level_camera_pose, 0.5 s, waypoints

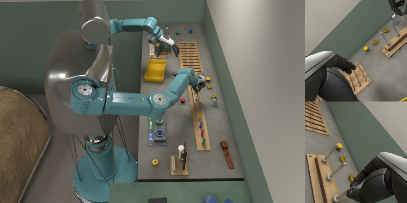R 245 1036 1123, 7 100 6, 79 -9 61, 0, tips 15 39 124, 16 57 125, 6 44 71. L 82 971 1379, 0 100 0, -100 0 -1, 96, tips 15 12 123, 21 -106 124, 4 -106 125. Base. Camera 1139, -1 71 71, 100 1 0
R561759531507600506579491561000t500500500i500500500m500500500 L521743595500600500400500499096t500500500i500500500m500500500 B500500500

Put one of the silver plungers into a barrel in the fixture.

R561754531t500507498i501492498m500500495
